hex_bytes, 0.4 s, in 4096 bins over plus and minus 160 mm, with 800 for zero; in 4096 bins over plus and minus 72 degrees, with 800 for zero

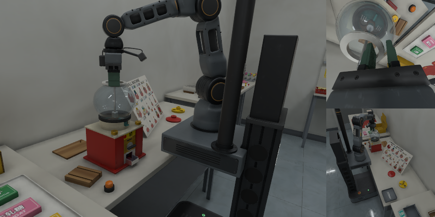R -169 136 760, 1 100 0, 19 0 -98, 26. Base. Camera 464, 2 29 96, 100 -5 0

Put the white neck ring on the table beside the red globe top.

800803827800800800FF8800800800
